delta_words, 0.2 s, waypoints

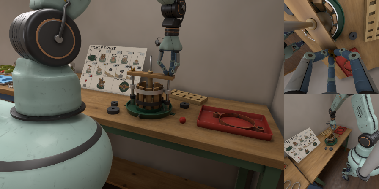R 121 168 802, 0 100 0, 100 0 8, 11, tips 0 -12 146, 13 8 146, -11 6 146. Base. Camera 366, 1 32 95, 100 -2 0

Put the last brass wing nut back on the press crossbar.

R left 1 down 1 away 2 cw 2 open 1t500497500i502500500m498501500 B500500500
